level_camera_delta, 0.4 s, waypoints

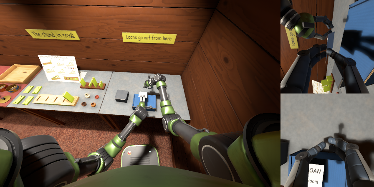R 78 760 591, -3 93 38, 100 -1 9, 6, tips 0 -12 145, 12 11 147, -12 11 147. L 22 714 441, 8 24 97, -3 97 -24, 0, tips 0 5 145, 12 -8 146, -12 -7 147. Base. Head -3 56. Camera 1685, 0 83 56, 100 0 0

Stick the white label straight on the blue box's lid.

R500500500500500500501t500500500i500500500m500500500 L519499497500500500500t500490495i500511495m500511495 B500500500
